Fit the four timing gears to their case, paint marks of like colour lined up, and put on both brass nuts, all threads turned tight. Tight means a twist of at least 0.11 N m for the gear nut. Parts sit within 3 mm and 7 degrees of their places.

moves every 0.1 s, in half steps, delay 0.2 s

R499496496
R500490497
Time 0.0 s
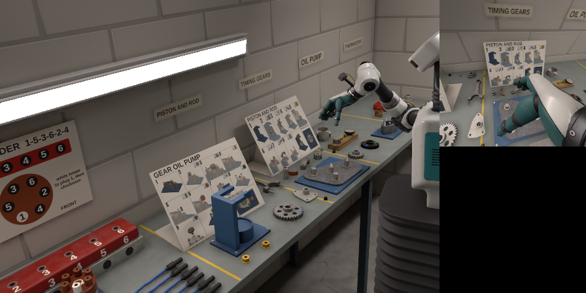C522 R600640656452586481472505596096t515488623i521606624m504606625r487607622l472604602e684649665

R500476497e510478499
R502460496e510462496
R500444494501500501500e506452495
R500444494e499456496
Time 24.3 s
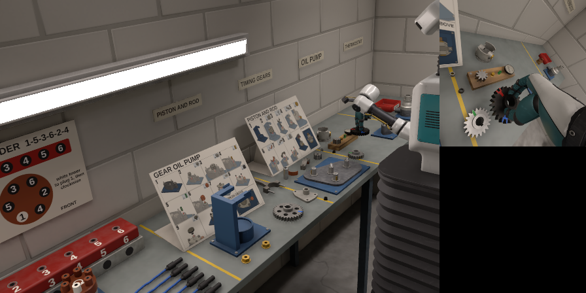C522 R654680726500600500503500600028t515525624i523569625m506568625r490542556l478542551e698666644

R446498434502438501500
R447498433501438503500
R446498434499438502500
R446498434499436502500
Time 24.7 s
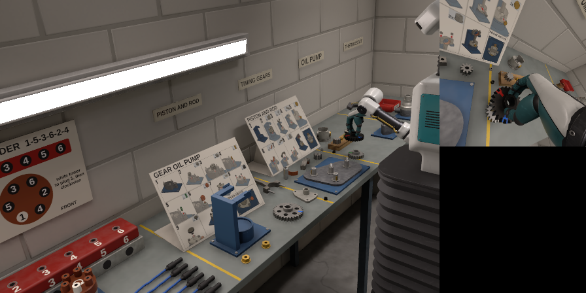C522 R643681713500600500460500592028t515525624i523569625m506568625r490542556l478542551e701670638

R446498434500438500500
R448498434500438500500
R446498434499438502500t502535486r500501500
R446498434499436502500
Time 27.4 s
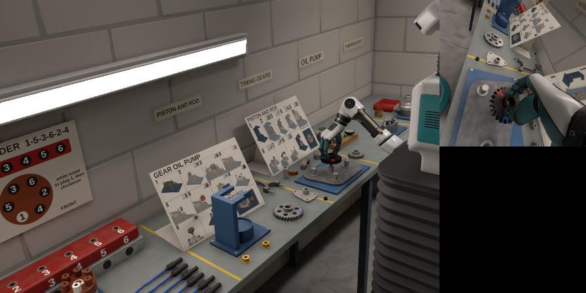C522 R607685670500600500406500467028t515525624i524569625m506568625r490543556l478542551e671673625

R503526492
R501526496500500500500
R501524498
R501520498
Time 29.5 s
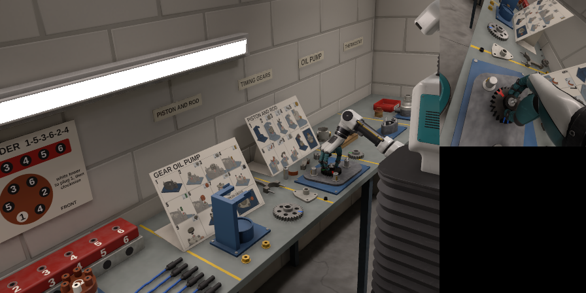C522 R607700669500600500406500467040t514519624i523575625m506574625r490542557l478541552e675675621

R499494497t500501500r500500503l501499504
R499476497t500501500l500500503
R499458497m500498500r500500502l500500502
R499446497m499496500r500500502
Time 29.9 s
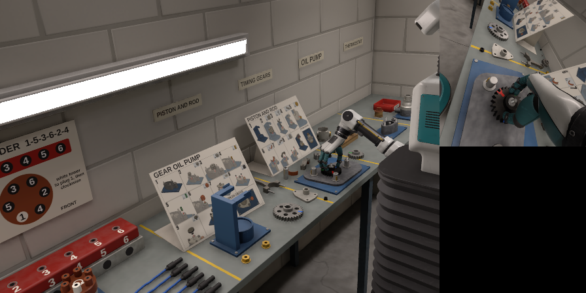C522 R607700669500600500406500467046t515517624i523576625m507581625r490541562l479539557e674675621

R499450497r500500502
R500466500r500500502l501500501
R501486498m500499500
hold
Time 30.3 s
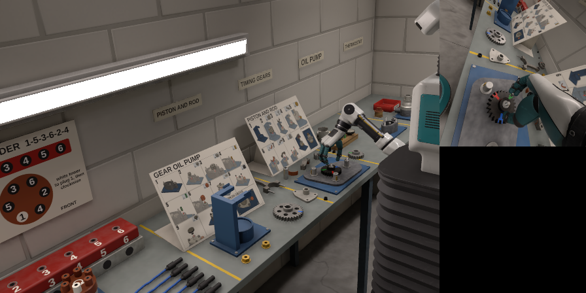C522 R607690669500600500406500467044t515517624i523576625m506577625r490541564l478539559e673674624

Rr500499501
R499494497
R502474501
R509452508
R532444534
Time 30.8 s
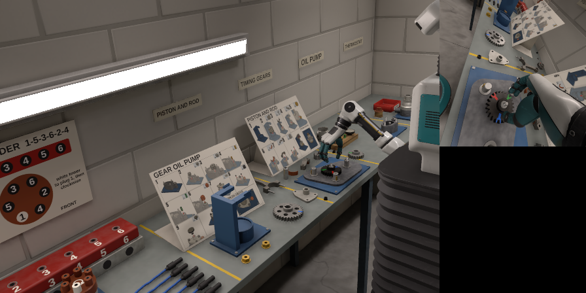C522 R607689669500600500406500467044t515517624i523576625m506576625r490540566l479539559e672673624

R558452561500498500500
R574470579500496500500
R577488583500492500500
R573506585500488500500
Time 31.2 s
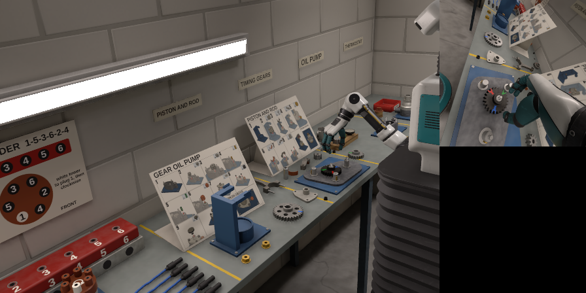C522 R617679680500600500406500465044t515517624i523576625m506576625r490540566l479539559e685669640

R565518585500484500500
R564526587500482500500
R563528586500480500500
R564530587500480500500
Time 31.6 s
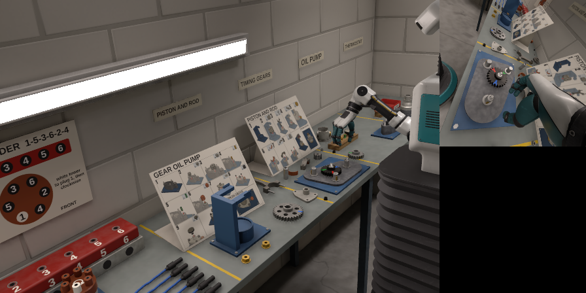C522 R630682696500600500410500457044t515517624i523576625m506576625r490540566l479539559e698659653

R563528586500480500500
R555526576502482501500
R546520560503486499500
R528510533501492498500
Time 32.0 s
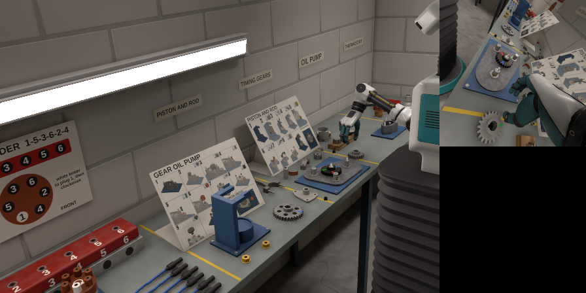C522 R643689714500600499417499445044t515517624i523576625m506576625r490540566l479539559e695650662

R510500510501496498500
hold
hold
hold
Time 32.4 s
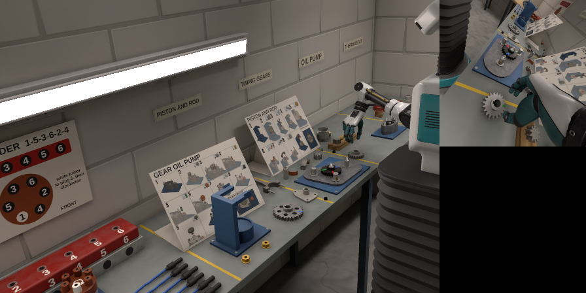C522 R648691721500600499420500440044t515517624i523576625m506576625r490540566l479539559e692646664

hold
R504520491
R508542484502502501500
R511554481
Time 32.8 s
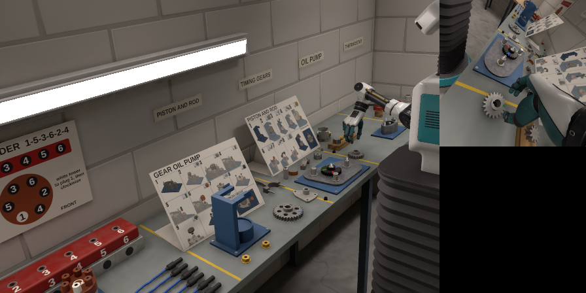C522 R648692721500600500420500440044t515517624i523576625m506576625r490540566l479539559e692647664

R509548487
R504544491
R501534496
R499518497
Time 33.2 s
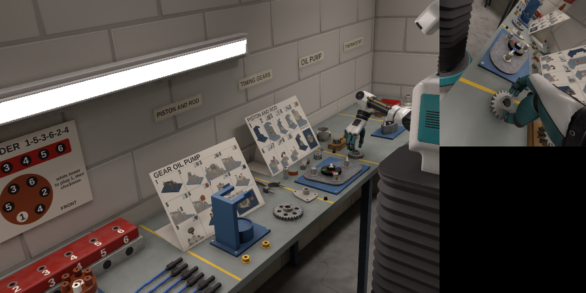C522 R650704718500600500419500441044t515517624i523576625m506576625r490540566l479539559e694651661

hold
hold
Rt500501500
hold
Ri501501500
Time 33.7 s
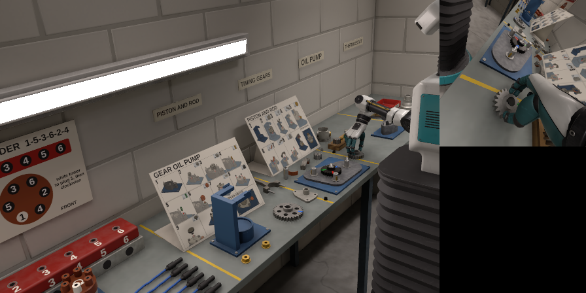C522 R649706718500600500419500441044t515517624i524576625m506576625r490540566l479539559e693651661

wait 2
Rt500505500i500495500m500495500
hold
Rm500495500
Rt500504500i500495500m500495500
Rt500504500i500495500m500495500
R501500496t500501500i499500500m500501500
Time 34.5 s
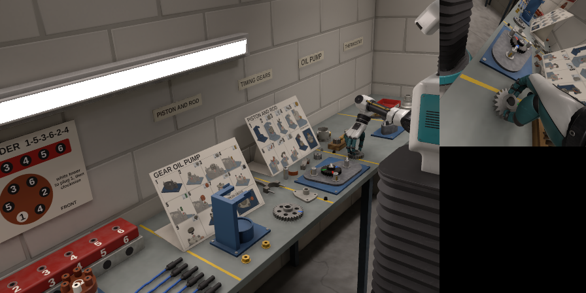C522 R649706718500600500419500441035t515521624i524572625m506571625r490540566l479539559e693651661

Rt501508499i499497499m500497499r500500499
Rr500500498l500500499
Rl500500498
Rr500500498
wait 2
R501488496
R501476496
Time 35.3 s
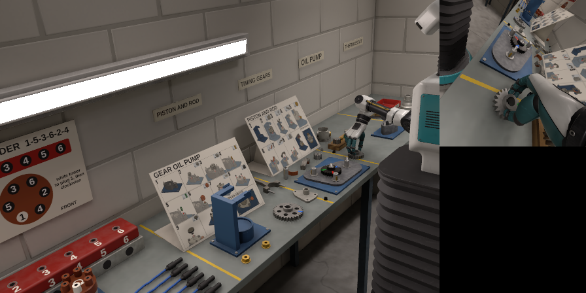C522 R649706718500600501419500441034t515521625i524571625m506570625r490540563l479539557e693651661

R501456498t501508498i500495499m500495498l500500499
R501438498
R501422496t500506499i500496500m500496499r500501499
R499410497500502500500t500504499i500497500m500497500l501501499
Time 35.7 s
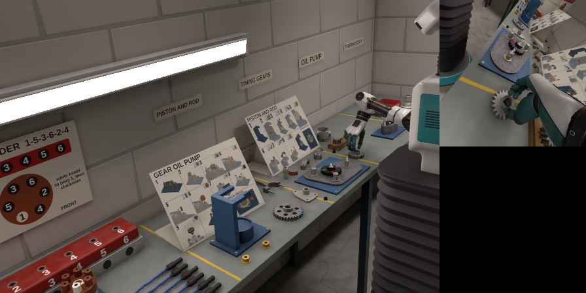C522 R649697718500600500419500441020t516530623i524566624m506565624r490540563l478539557e695650661

R499400502500508500500t499499502i500498501m500498502r500500503l501500503
R497404508500518500500t499498502i500498501m500498502r500499504
R494430515500536500500t499500502i500497501m500497501
R495464514500532500500t500504500i500495500m500495500l500500501
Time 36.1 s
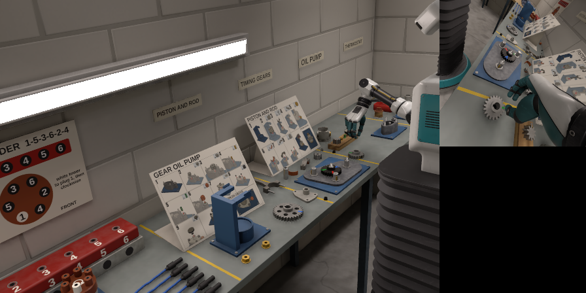C522 R649681719500600501416500446018t515530624i524563625m506563625r490540565l479539559e700646664

Rt500506500i500494500m500495500
R498496499499504502500t500506500i500494500m500495500
Rt500505500i500494500m500495500
R499498497500500500500t500505500i500494500m500495500
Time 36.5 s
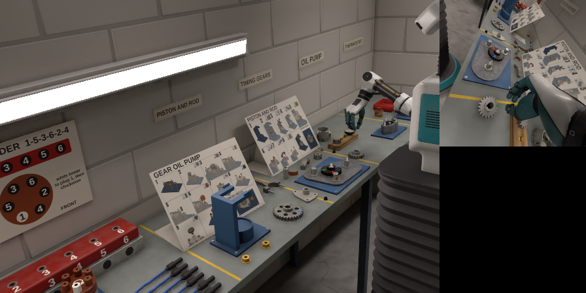C522 R649676722500600500409500459005t515536625i524556626m506556626r490540566l479539560e703645665

Rt500505500i500495500m500495500
R501496496t500505499i500497499m500498499
Rt501515494i498491496m500492496r500500498l500500499
Rt502523490i497488495m499488494r500500497l500500497
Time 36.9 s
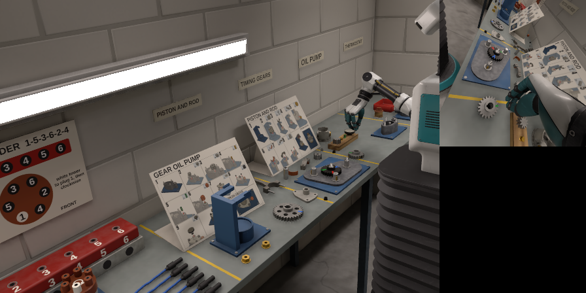C522 R649677721500600500409500459000t515541625i524551626m506552626r490540566l479539560e703645665

Rt504527487i496488494m498487493r500500497l501500497
Rt502515494i499498499m499494497r500500498
R498514496500492500500t502510496i501501500m499498499
R496542495500480500500t501494499i503512502m498511501r500500501l500500501
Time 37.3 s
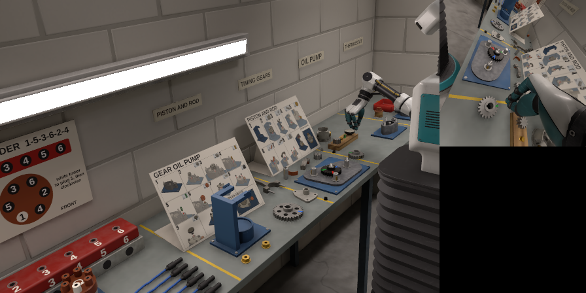C522 R649676721500600500409500459000t514542624i521548625m508549624r490540563l479539557e703645665

R493562496500474500500t500478500i502524501m500520501r500500502l500500502
R495566497501472498500t499473501i501524500m500521501
R495548497501478498500i500517499m499518501r500500502l500500502
R498520496t500491500m499510500
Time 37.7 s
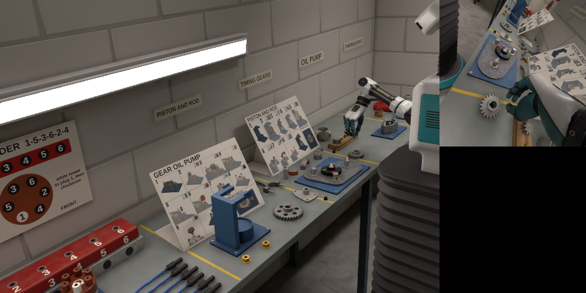C522 R648688721500600500417500445028t515525624i525570626m507567626r490540565l479539558e695647664

hold
Rt501500500
Ri499499500m500499500
hold
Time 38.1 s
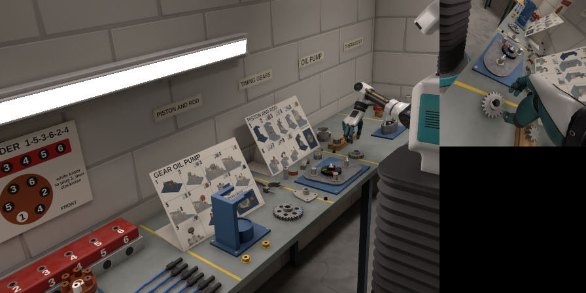C522 R647691721500600500419500441045t515517624i524577626m506577626r490540566l479539560e692646664

hold
R505518489
R510542482
R513554480499500502500
R509550487
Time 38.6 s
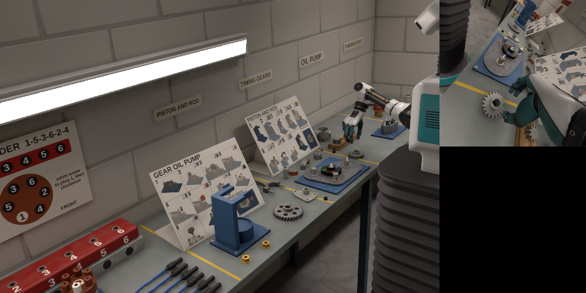C522 R648694720501600500419500441044t515517624i524576626m506576626r490540566l479539560e693648663

R504544491
R500536493
R499518497
hold
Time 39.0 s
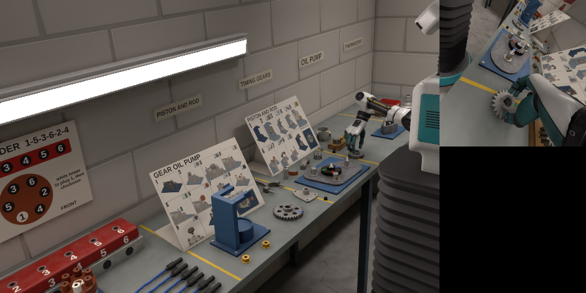C522 R650704718500600499419499441044t515517624i524576626m506576626r490540566l479539560e693651661

hold
Rm501501500
hold
R501498496
hold
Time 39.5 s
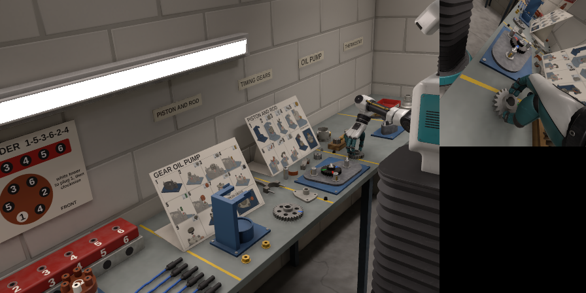C522 R649706718499600500419499441044t515517624i524576626m507576625r490540566l479539560e692650661

hold
Rt500505501i500494500m500495500
hold
Rt500505500i500494500m500495500
Rt500507500i500499500m500495500
Rm500495500
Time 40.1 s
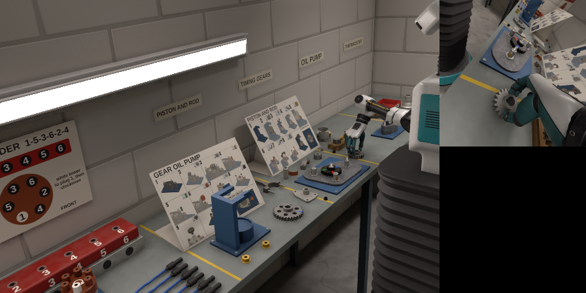C522 R649706718500600500419500441038t515519625i524572626m507572625r490540566l479539560e692651661

Rt500506500m499500500
Rt500509498i500494499m499496499
Rm500496498r500501499l500500499
Rr500501498l500500498
Rt501509498i499494498m500495498
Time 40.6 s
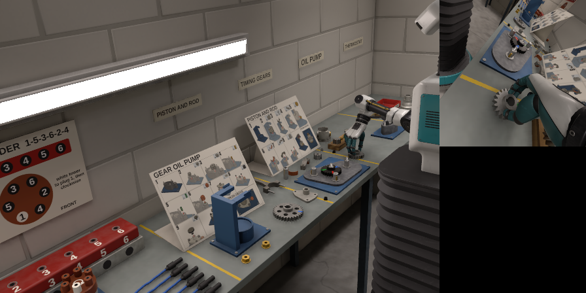C522 R649706718500600500419500441032t515523625i524570626m506570626r490540566l479539559e692651661

Rt501510498i499493499m500494499r500500498l500500498
Rt501512498i499493499r500500498
hold
R502496497t501514497i499492498m499493498r500501498l501501499
R502488497
R502476497t502516496i499491498m500492497l500501499
R501454498t502517496l500500499
